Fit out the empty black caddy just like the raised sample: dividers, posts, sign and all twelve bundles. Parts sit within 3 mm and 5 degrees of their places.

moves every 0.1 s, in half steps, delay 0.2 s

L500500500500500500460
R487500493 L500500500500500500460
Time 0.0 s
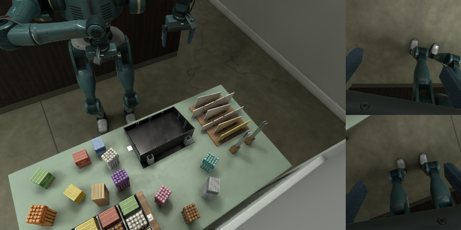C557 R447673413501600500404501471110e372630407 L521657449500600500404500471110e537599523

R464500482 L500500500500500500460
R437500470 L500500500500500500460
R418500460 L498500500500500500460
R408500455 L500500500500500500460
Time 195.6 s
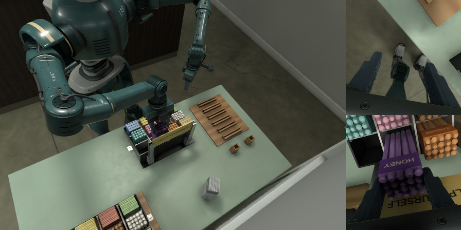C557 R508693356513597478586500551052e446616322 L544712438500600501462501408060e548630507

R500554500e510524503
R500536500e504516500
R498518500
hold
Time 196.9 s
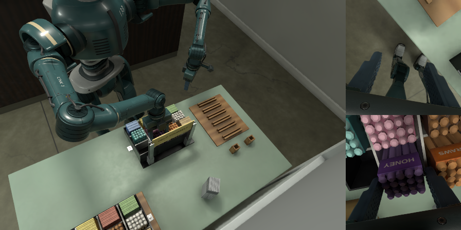C557 R508707356513597478586500551060e449625322 L544712438500600501462501408060e548630507

R500402498
R502400498e482442502
R513406489498496500516
R529416475494488497500
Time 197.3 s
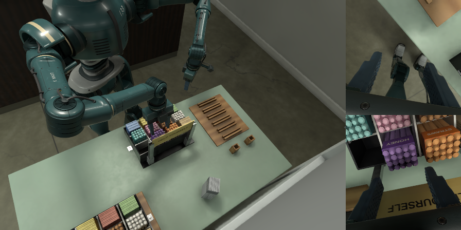C557 R508687356514597478586499551060e444613322 L544712438500600501462501408060e548630507

R549444455490480495500
R566486438489472491500
R575520429487466489500
R578536425487464489500
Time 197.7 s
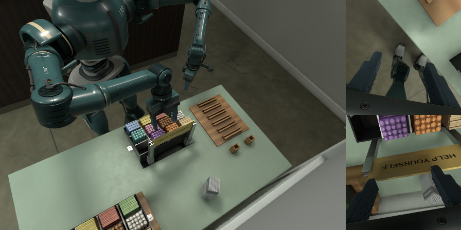C557 R513673351517596476582500558076e443608322 L544712438500600501462501408060e548630507

R580540425487464487500
R582542428489466487500e512536499
R582542428489464485500e516536502
R582542428490464483500e520540504
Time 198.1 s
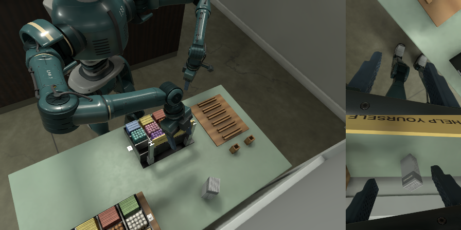C557 R530678336531591474565500576076e444614321 L544712438500600501462501408060e548630507

R582540428492464483500
R581540430492464483500
R579538433494466483500
R577538437494468483500
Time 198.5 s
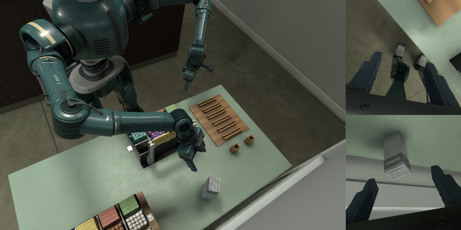C557 R549687319548585479541500591076e450626323 L544712438500600501462501408060e548630507

R561536448495474485500
R535536469497484490500
R515528487
hold
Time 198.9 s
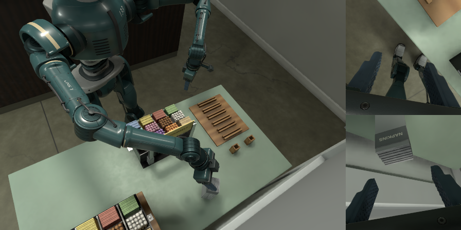C557 R563695307559579487521500598076e458638329 L544712438500600501462501408060e548630507

R502504500500500498500
hold
hold
R498516500
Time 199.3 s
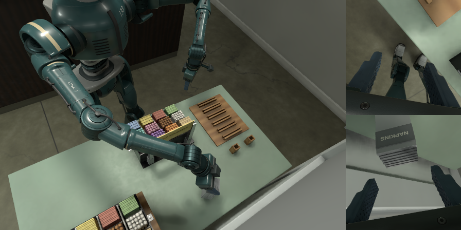C557 R564698306561578488519500598076e458640330 L544712438500600501462501408060e548630507

R498530500
R500540500
R502540500
R500534500
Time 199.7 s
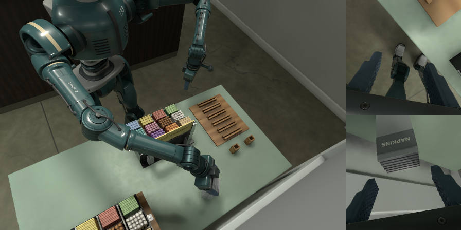C557 R563702306561578488519500598076e459643331 L544712438500600501462501408060e548630507

R500526500
R500514500
hold
hold
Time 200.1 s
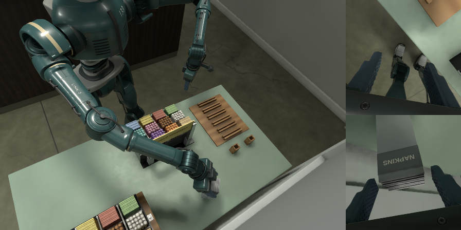C557 R563708306561578488519500598076e460646333 L544712438500600501462501408060e548630507

R500500500500500500469
hold
hold
hold
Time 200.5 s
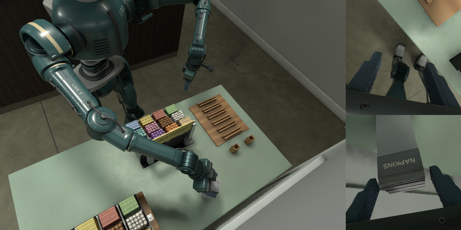C557 R563709306561578488519500598063e460646334 L544712438500600501462501408060e548630507

hold
hold
R500498500
R500488500
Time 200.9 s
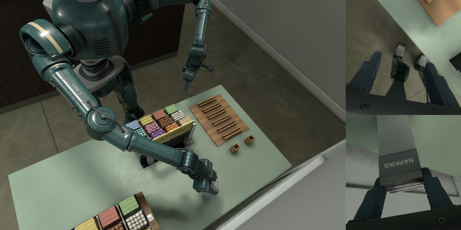C557 R564709306561578488519500598048e460646334 L544712438500600501462501408060e548630507

R500478500
R500470500
R500468500
R498478498
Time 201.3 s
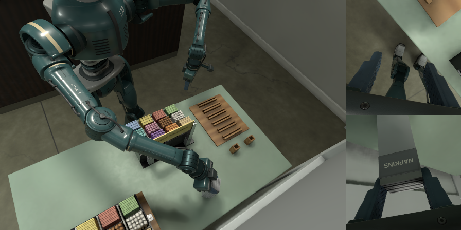C557 R564706306561578488519500598048e460645333 L544712438500600501462501408060e548630507

hold
hold
hold
R479482506500506500500
R453464511500514502500
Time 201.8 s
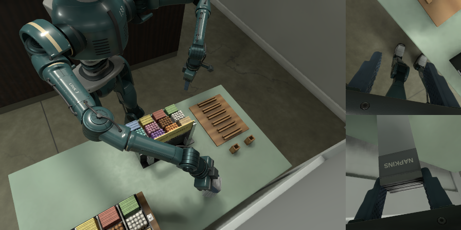C557 R563702306561578488519500598048e459642331 L544712438500600501462501408060e548630507

R424448515500520502500
R411440521502524500500
R405436523502528500500
R405434523502528500500
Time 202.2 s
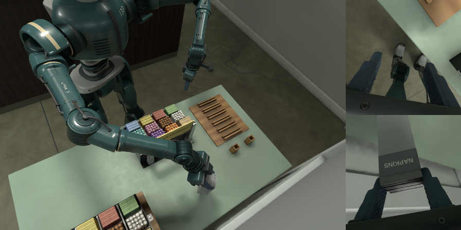C557 R555695308560578482528501596048e449633323 L544712438500600501462501408060e548630507

R405432521500528502500e428446477
R407432521500528502500e431450483
R407432523500528500500e433460487
R407432523502528500500e437464492
